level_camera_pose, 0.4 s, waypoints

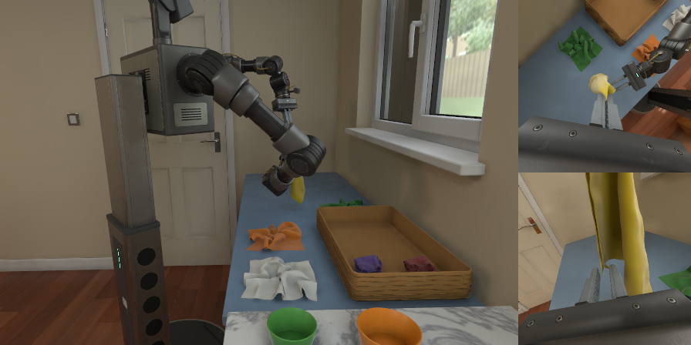R 103 342 1412, 24 22 95, 97 0 -24, 18. L 134 113 1460, 18 94 -28, -84 0 -54, 2. Base. Camera 1299, 0 22 98, 100 2 0
R526586603524522595597500476018 L533528615518594472416500446002 B500500500

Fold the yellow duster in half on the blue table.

R525586603 L533528615518594472416500446000
